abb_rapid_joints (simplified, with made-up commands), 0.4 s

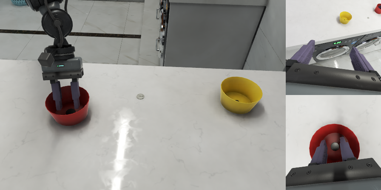R joints 71 57 -72 68 -60 -18 -77, 657 -497 1205, 46 -8 -88, -19 -98 -1, 35. L joints -6 90 24 116 -54 19 -96, 502 356 1452, 57 -54 -62, -69 -72 -1, 94. Torso joints 690. Base. Camera 1155 -454 1677, -69 24 -69, 31 95 2
T_ROB_R: MoveAbsJ [71.1,56.8,-72.2,67.7,-60.0,-18.1,-76.8], v10, fine, tool0;
T_ROB_R: g_MoveTo 35.3;
T_ROB_L: MoveAbsJ [-5.7,89.9,24.3,116.2,-54.5,19.3,-95.9], v10, fine, tool0;
T_ROB_L: g_MoveTo 94.0;
Set_torso [689.9];
Set_base [0.0,0.0,0.0];

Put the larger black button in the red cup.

T_ROB_R: MoveAbsJ [76.8,61.8,-68.5,77.6,-71.5,-19.2,-70.3], v300, fine, tool0;
T_ROB_R: g_MoveTo 80.8;
T_ROB_L: MoveAbsJ [-5.7,89.9,24.4,116.2,-54.6,19.3,-96.0], v10, fine, tool0;
Set_base [-0.2,0.0,0.0];
